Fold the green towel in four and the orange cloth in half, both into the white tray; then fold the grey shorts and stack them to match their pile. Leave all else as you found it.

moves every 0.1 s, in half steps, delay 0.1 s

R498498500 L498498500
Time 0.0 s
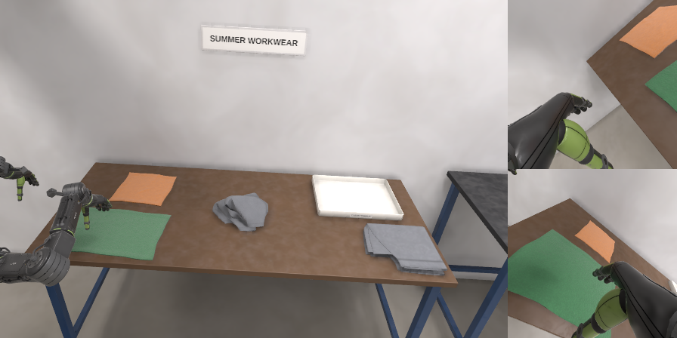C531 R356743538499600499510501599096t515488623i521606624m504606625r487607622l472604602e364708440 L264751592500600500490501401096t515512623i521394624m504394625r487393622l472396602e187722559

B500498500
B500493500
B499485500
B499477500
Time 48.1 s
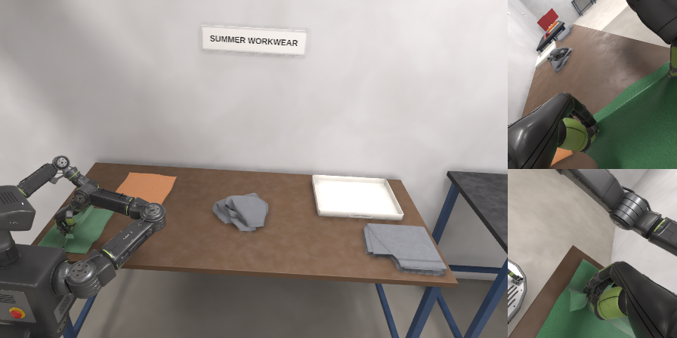C531 R324771546500600501401500511000t517549620i526558626m505557625r488552622l472553609e420731524 L328772597500600500401500511000t518453621i516440625m504442625r488447622l472445610e260745548

R521526497 L521526497500500500500
R519526496 L519526496
R517526496 L517524496
R513522497 L515520497i504524490
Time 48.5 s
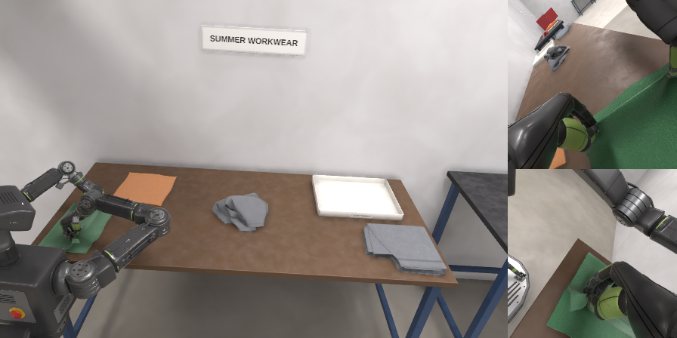C531 R329777545500600500401500511000t517549620i526558626m505557625r488552622l472553609e424734522 L332778597500600500401500511000t518453621i516440625m504442625r488447622l472445610e263748548

R511518496e508506494 L511518496
R507510497 L507510497e504500501
Lt502472483
hold
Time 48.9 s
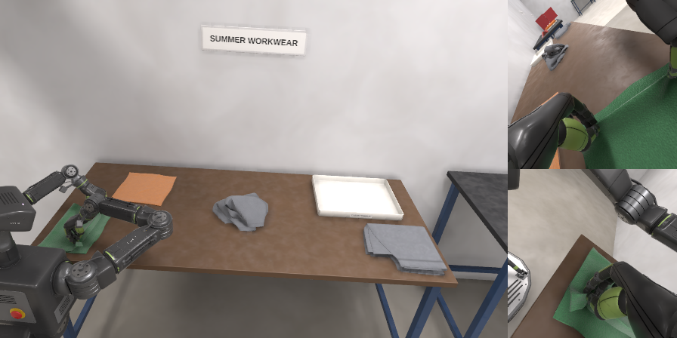C531 R330780545500600501401500511000t517549620i526558626m505557625r488552622l472553609e426735521 L334781597500600500401500511000t519453621i517439625m504443625r488447622l472445610e264749548

hold
Lm500511495
L499498498
R503498497 L502498499
R509498496 L509498498l500501500
R515500497 L515498497i502525490
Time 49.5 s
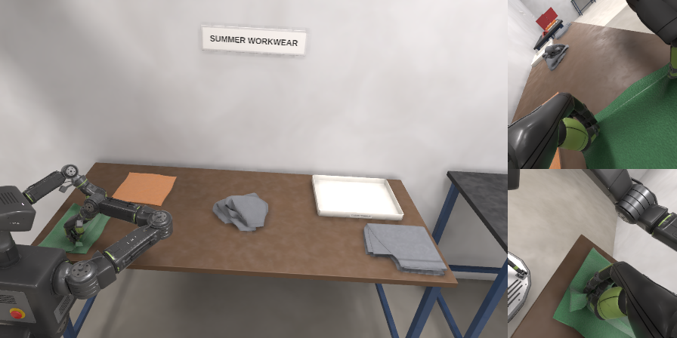C531 R331780545500600500401500511000t517549620i526558626m505557625r488552622l472553609e426735521 L335781597500600500401500511000t519453621i517439625m503444624r488447622l472445610e264749548

R519500498 L517500498
R515502497 L515502499t501472483r500501500
R507504497 L508502500t499471483i498526489m501507497l500501500
R500506500 L500506500t499471482
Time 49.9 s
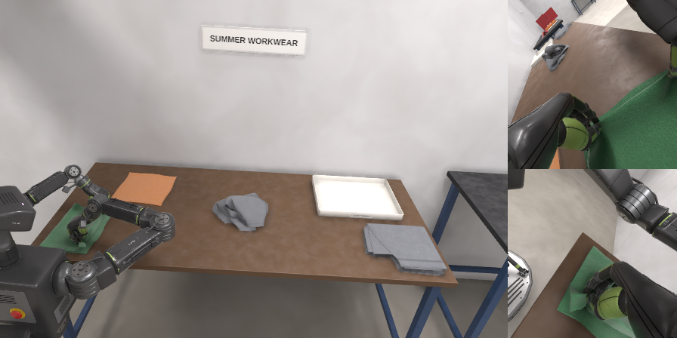C531 R334781545500600500401500510000t517549620i526558626m505557625r488552622l472553609e429736519 L338781597500600500401500511000t523453621i522439626m504450622r488448622l472446610e267749548

R496510499 L494512499t499470482m501505498r500501500
R492514498 L492514500l500501500
R490514500 L490514500i498527488r500501500
R492510500 L492510500
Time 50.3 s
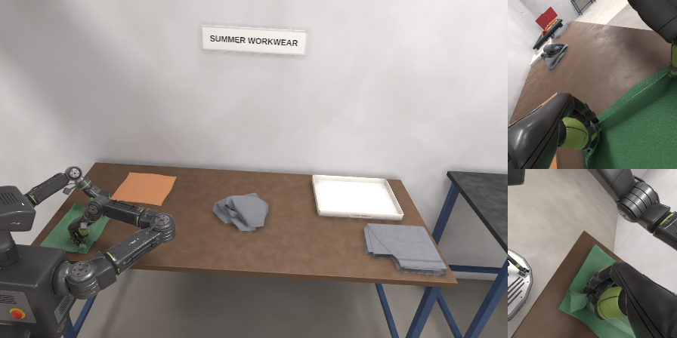C531 R333783545500600500401500511000t517549620i526558626m505557625r488551622l472553609e428738519 L337784597500600500401500511000t522452621i521439626m504450623r488449622l472447610e266751548

Lt499470481
hold
R499500498
hold
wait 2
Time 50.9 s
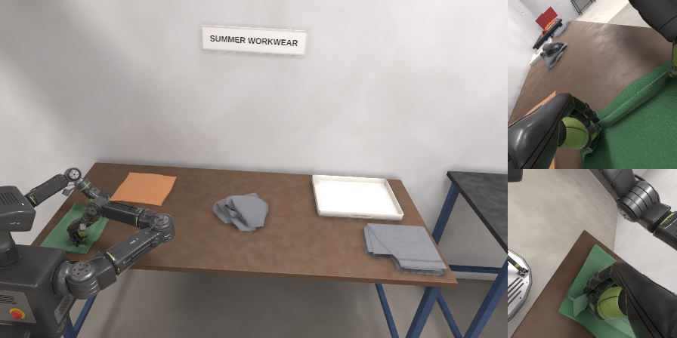C531 R333784545500600500401500511000t517549620i526558626m505557625r488551622l472553609e428738520 L337785597500600500401500511000t523452621i523439626m505451622r488449622l472447610e266751547

L496498499
hold
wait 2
R502500499t503523487i494479491m500489496 L502500499t498473484i497525489m500503498
R505500497t501509496i495488495m500495498r500504500l500504500 L505498497t495488494i497516494m500498500r500496500l500496500
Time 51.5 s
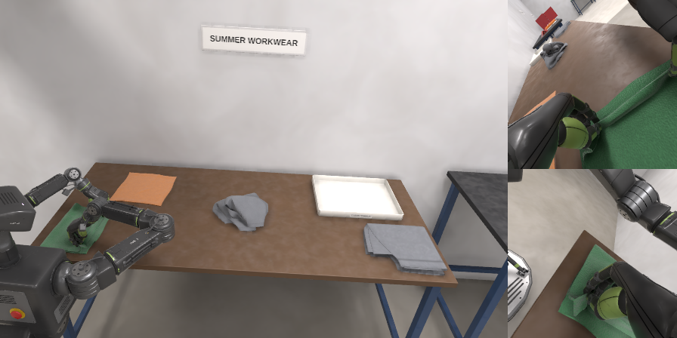C531 R333784545500600501401500511000t517549620i525558626m505557625r488551622l472553609e428738520 L336785597500600500401500511000t522452621i522439626m504451622r488449622l472447610e266751547

R507500497t499491503i496498499m500501500r500508500l500507500 L507498497t493507501i499505498m500492502r500492500l500492500
R507500497t499483504i498504499m500505500r500510500l500510500 L507498497t494515503i501500499m500488503r500490500
R507500497t499479504i497505499m500508500r500508500l500508500 L507498497t492520503i501499499m500485504r500491500l500492500
R505500497t500481503m500507500r500505500l501506500 L505498497t494518502m500487502l501493500
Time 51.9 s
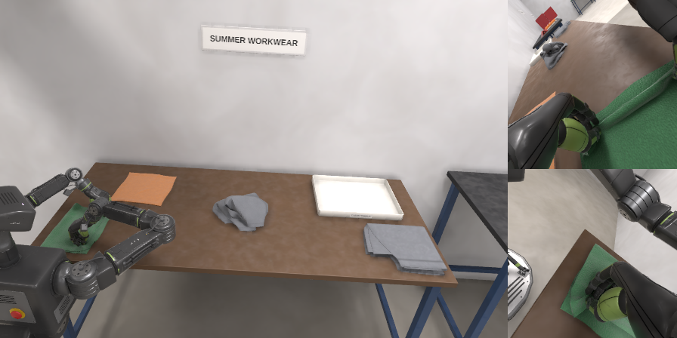C531 R334784545500600500401500511011t515535623i521561625m504561625r488561622l472563609e429738519 L338786597500600500401500511010t516465624i521439625m504440625r488439622l472439610e267751547

R505498497t500488501i499505500m500506500r500505500l501505500 L505498497t498510501i500495500m500493501r500495500l501493500
R505498497t500494500i500506500m500505500r500507500l500507500 L505498497t500505500i500495500m500496500r500495500l500493500
R505498497t500499500l500505500 L505498497t501504500i500495500m500498500r500495500
R505498497t500497500i501505501m500505501r500506500l500506500 L505496497t501504500i500494500m500496500r500494500l500494500
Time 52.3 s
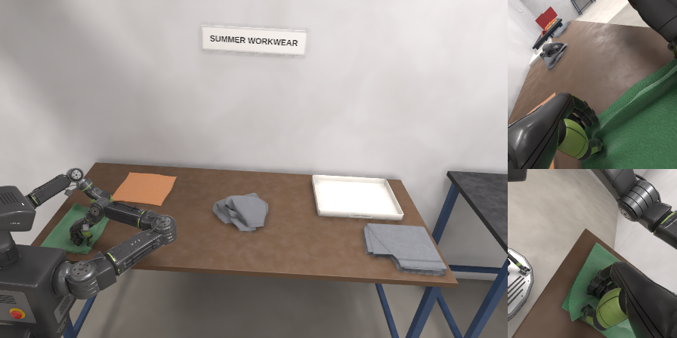C531 R336785545500600500401500511028t515524624i521568625m504568625r488568622l472570609e430739518 L339786597500600500401500511027t514475624i521433625m504432626r488433622l472430610e268751548

R504498499t500498500 L505496497r500495500
R504496499t500496500i500504500m500505500r500504500l500505500 Lt500503500i500495500m500496500r500495500l500495500
R504494499m500503500l500503500 L504494499
R503490497t500496500i500504500m500504500r500504500l500504500 L505490497t500504500i500496500m500496500r500496500l500496500
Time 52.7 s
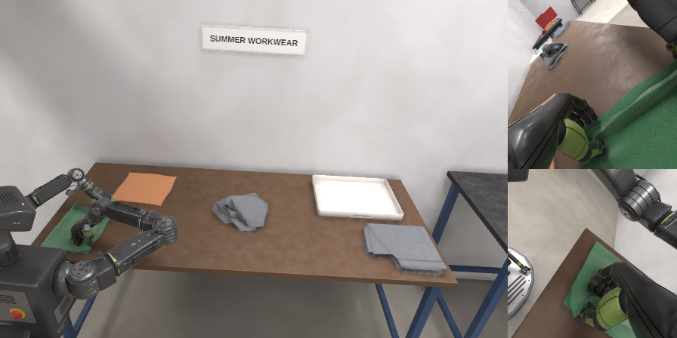C531 R337784545500600500401500511037t515521624i521572625m504573625r488573622l473576609e431739517 L340785597500600500401500511036t515479624i521427625m504428626r488427622l472425610e269751548

R503484497 L505484497
R503478497t500496500i500504500m500503500r500504500l500503500 L503478497t500504500i500497500m500496500r500496500l500497500
R502474499m500502500 L500474498r500498500
R502472499t500496500i500503500m500503500r500503500l500503500e500484498 L499472498t500503500i500497500m500497500r500497500l500497499
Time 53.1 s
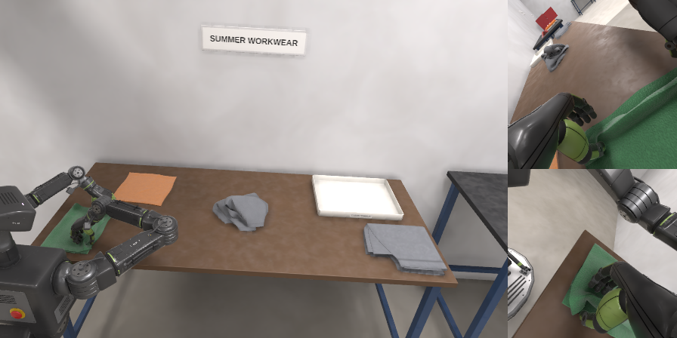C531 R338780544500600501401500511044t515517624i521577625m504576625r488577622l472579610e431737516 L341781597500600500401500511044t515483624i521424625m504423626r488423622l472421610e270748548

R502464499e503480497 L497464497
R503456497t500497500i500503500m500503500r500503500l500503500e501476496 L494456499t500503500i499497500m500497500r500497500l500496500
R503448497 L490448500
R502446499 L488448499i500498500
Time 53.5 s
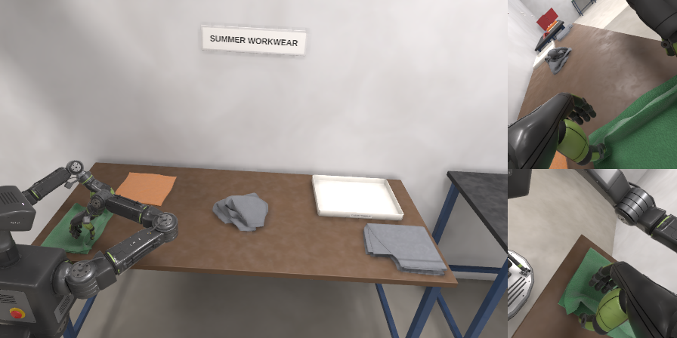C531 R339772544500600501401500511051t514514624i521580625m504580626r488580622l472582610e432732515 L340773597500600500401500511050t515486624i521421625m504420626r488420622l472417609e271744548

R502462499 L490464498
hold
hold
hold
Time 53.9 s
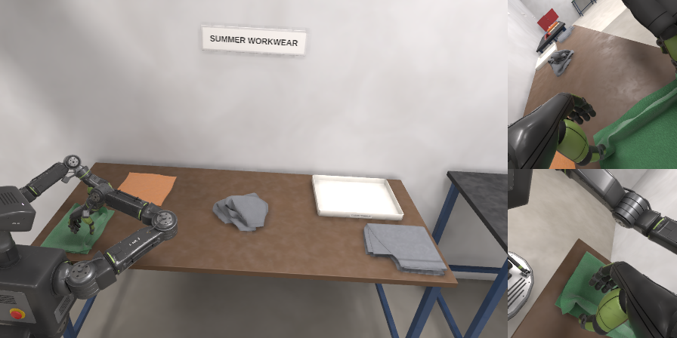C531 R339767544500600501401500511052t514514624i521580625m504580626r488581622l472582610e432730515 L339769597500600500401500510051t515486624i521420625m504420626r488420622l472417609e271741548

hold
hold
R489518510t501504500i500498500m500499500r500497500l500498500 L497516493t501497500i500502500m500502499r500502500l500503500
R482538523t501512499i500495500m500497499r500495500l500495500 L494536490t501489499i500506500m500504499r500505500l500506500e481518502
R482546527t500502500i500498500m500498500 L492544492t500496500i500505500m500505500l500504500e480526499
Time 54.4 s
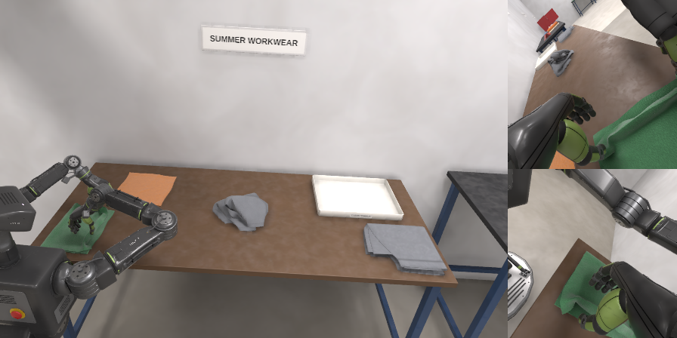C531 R338770546500600500401500511049t515516624i521579625m504580625r488579622l472581610e430732517 L339771596500600500401500511049t515485624i521421625m504421625r488420622l472418609e269744548

R484540523t501512498i500493499m500495499r500495500l500495500 L494538492t501489498i500506499m500504499r500506500l500505500e484528498
R489534514t500500501i500495500m500496500 L498534491t500499500i500503500m500504500e488526497
R492528508t500502500m500495500r500495500l500496500 L499528494t500493499i500504500m500502500r500504500l500505500
R495526503i500497501m500496501 L499524496t501483496i499510498m500505499
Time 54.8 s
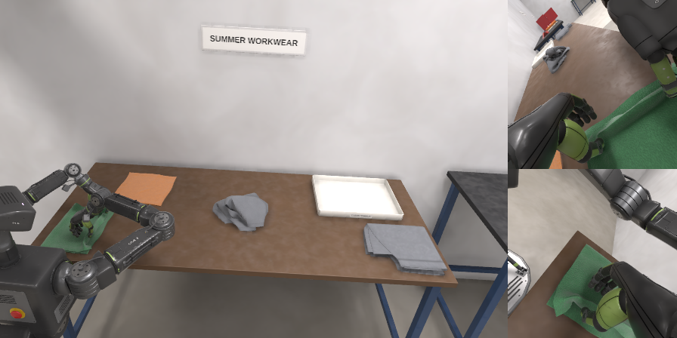C531 R335778550500600500401500511035t516524624i521573625m504574625r488574622l472575610e427736520 L339780595500600500401500511034t516476623i521427625m504426625r488427622l472424609e266749548

R496526499t500504499i500498500m500499500r500496500l500496500 L499524498t499499501i500504500m500504500r500504500l500504500
R498520500t501517496i500491498m500497499 L498520500m500504501r500503500
R498512500t500504499i500496499m500498499 L498512500t500503502i500500501m500500501
R498504500t501514497i500490498m500494499r500495500l500495500 L499504498t501490498i500506499m500502500
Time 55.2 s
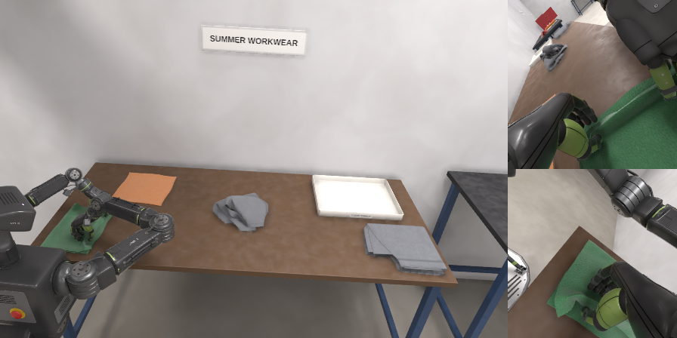C531 R335784551500600500401500511021t516532622i521566624m504571625r488569622l472571610e427739520 L339785595500600500401500511026t515473624i521432625m504431625r488431622l472429609e265751547

R499500498t499496502i500501501m500500501r500496500 Lt500502500i500499500m500501500
Rt501509498i500496499m500498500 L499498498
Rt499492503i500504502m500498501r500501500l500501500 Lt499505501i500497501r500503500l500504500
Rt500500501i500499500m500499500r500497500l500497500 Lt500496500i500503500m500501500r500506500l500506500
